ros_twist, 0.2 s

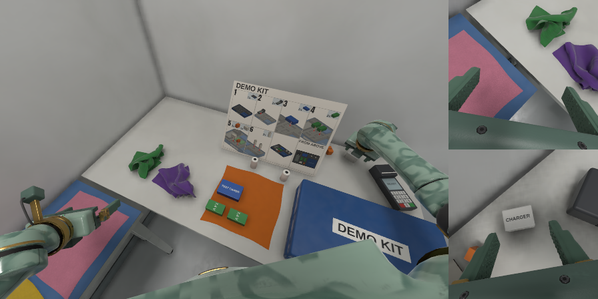R 435 -640 70, 23 -44 -87, -89 -46 1, 67. L 354 298 178, 67 1 -74, -1 -100 -2, 110. Base. Head -12 52. Camera 116 -15 648, 61 -12 -78, -20 -98 0

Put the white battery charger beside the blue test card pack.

right_twist: {linear: {x: 0.011, y: -0.009, z: -0.017}, angular: {x: 0.00, y: -0.01, z: -0.03}}
right_gripper: {position: 0.067}
left_twist: {linear: {x: 0.000, y: 0.000, z: 0.000}, angular: {x: 0.00, y: 0.00, z: 0.00}}
left_gripper: {position: 0.110}
cmd_vel: {linear: {x: 0.000, y: 0.000}, angular: {z: 0.00}}
head: {pan: 0.00, tilt: 0.00}
